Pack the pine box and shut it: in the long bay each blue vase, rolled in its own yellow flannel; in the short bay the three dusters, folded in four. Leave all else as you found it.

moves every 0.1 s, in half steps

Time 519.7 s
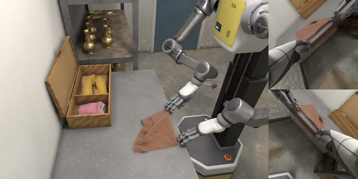C537 R571685452506600502408507460040t530605601i529655605m505666610r481656605e561639544 L579685394507600499600493499039t530396601i529347608m505334610r481344605e645574346

Rm499493507
Lm501506506
hold
R501502502 L503500503
R501494502501500498500 L502494501500502500500
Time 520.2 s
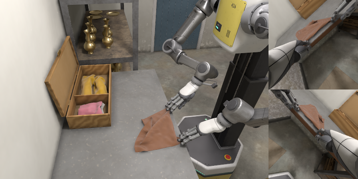C537 R571685452506600503408507460039t530605601i529655605m505665610r481656605e561639544 L579684394507600499600493499039t530396601i529347608m505335610r481344605e645574346

R499484504499500504500 L500484500501502504500
R495468503497500511500 L497470497502500513500m500503504
R491456502492500519500m500502498 L490456497502500521500m499497498
R489456503489500524500m500506494e483486495 L490458499501502525500m499495495
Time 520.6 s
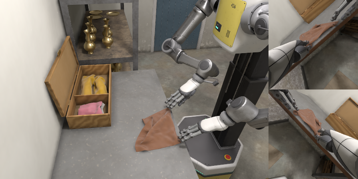C537 R570679452498600499408498460036t530605601i529655605m504659616r481656605e560638544 L578679393498600500600502499037t530396601i529347608m506339615r481344605e649570346

R485466502488500526500e483484495 L487466500501502530500
R484474499489500528500m500504496e485486495 L482474503501500532500
R484482497489498528500 L482480503501500530500m500499498
R484488497488498526500 L482486505501500530500
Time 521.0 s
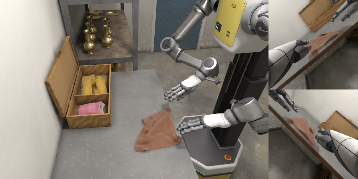C537 R565673451478597491411476461040t530605601i529655605m504666610r481656605e557635543 L573673393476597501597524498039t530396601i529347608m505335611r481344605e654571347

R486492498489498524500 L484492506502500528500
R490496499493500517500 L488496505501500519500e505524504
R494498498497500511500 L491496503500500513500
L495498503
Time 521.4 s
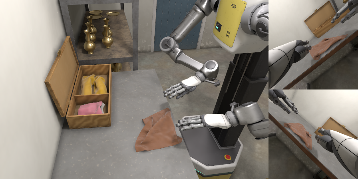C537 R562672450466593485415463462040t530605601i529655605m504666610r481656605e556635543 L570671394462593501593538498039t530396601i529347608m505335610r481344605e656576348

hold
hold
hold
Lt498507508i498501502m499506507r500501501
Lt492536527i494514513m499537523r500519515
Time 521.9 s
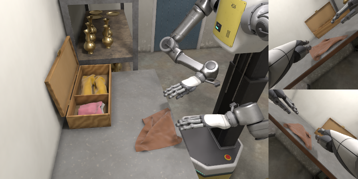C537 R562672450464592485416461462040t530605601i529655605m504666610r481656605e556634542 L569671394461592501592539498039t530396601i529347608m505335610r481344605e656576348

Lt485573535i490528521m499592515r504575522
Lt482597525i490531521m502608471r507607488
Lt486583508i494527515m503578448r507588450
Li497516507r504541445
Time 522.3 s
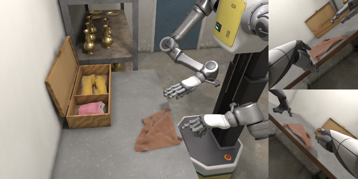C537 R562672450465592485416461462040t530605601i529655605m504666610r481656605e556634542 L569671394461592501592539498058t512488637i517379631m506449598r488450601e656576348

Lt497522495
Lt499507498m500500495
hold
Rt500499501i500500501
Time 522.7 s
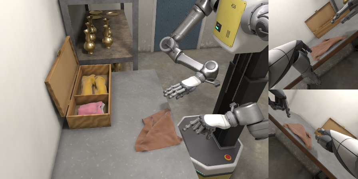C537 R562672450465592485416461462040t530605601i529655605m504666610r481656605e556634542 L569671394461592501592539498074t509510633i516387634m507453580r489457572e656576348

Rt496486514i497493508m500486512r500496504
Rt489453532i492481518m499440526r501467522
Rt483416534i489465525m501396502r505413515
Rt483404520i491465521m502402463r507395474
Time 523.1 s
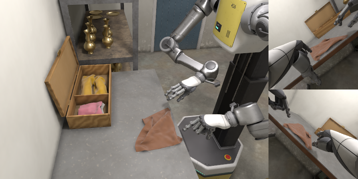C537 R562672450465592485416461462041t521565630i521637622m504606635r483619628e556634542 L569671394461592501592539498074t509510633i516387634m506453580r489457572e656576348

Rm503441446r506424444
Ri498489505
R501498502t498483496
Rm500499496
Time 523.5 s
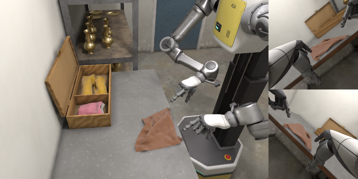C537 R562672450465592485416461462069t509495634i516613634m507547582r489544573e556635542 L569671394461592501592539498074t509510633i516387634m506453580r489457572e656576348

hold
hold
hold
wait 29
R498500501498500501500t501506501i500493501 L497498503499500502500t501495501i500508502
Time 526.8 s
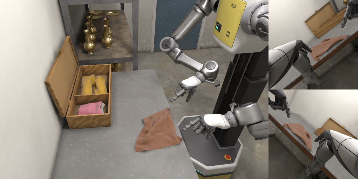C537 R562672450464592485416461462074t509490633i516612634m507547580r489543572e556634542 L569671394461592501592539498074t509510633i516387634m506453580r489457572e656576348

R492500500497500503500t501509501i500489501 L493500504501500504500t501491501i500512502
R484502499496498505500t502511501i500488501 L486502506500500506500t502489501i500514501
R478506497495498509500t502511500i500489500e487488500 L481506507499498510500t502489500i500511500
R473512498494498513500t502510500i500495500 L479512506498498512500t502490500i500503500
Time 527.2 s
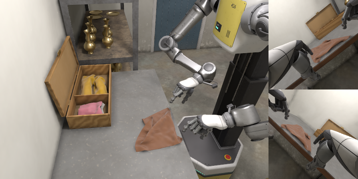C537 R557673449460590481418456463052t511503634i516597635m507547580r489543572e554633543 L565673395455590501589545499052t511497634i516404636m506453580r489457572e657581349

R476516497494498513500t501503500i500495500 L479516506500500515500t500497500i500503500
R480520498494500513500t501503500 L484520506500500515500t500497500i500503500
R484522499494500513500t500502500i500496500r500500499 L488522507500500515500t500498500i500503500r500500499
R489526501494498513500t500510500i500491500m500500498r500500497 L490524505500500515500t501488500i501510500m500500498r500500497
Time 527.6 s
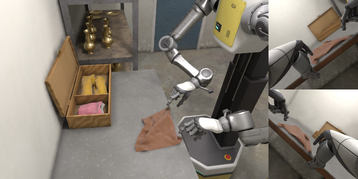C537 R553677448452585478423447464046t512508634i516593635m507547580r489543571e554633544 L561677395446584501584554498047t512492634i516406636m506453580r489457571e658591351

R496528501494498513500t500501500i499500500m500501500r501500500e505504497 L495526503500500513500t500500499i500501500m500501500r500500499
R499528502i500502500m500500501e506504495 L501528502t500497500i500504500
R499526502m500500501 L501528502t499505500i499495500m500500501r500500502
R501520502498500499500 L501520502
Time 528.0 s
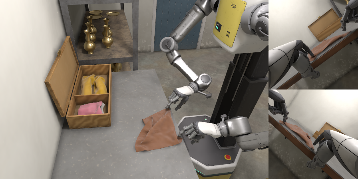C537 R552683448448582476426443465046t512509634i516593636m507547580r490543571e556634543 L561684396443582501582557499043t512490634i516409636m506453580r489457571e658598354

R502512501 L501512502
R501504502
hold
hold
hold
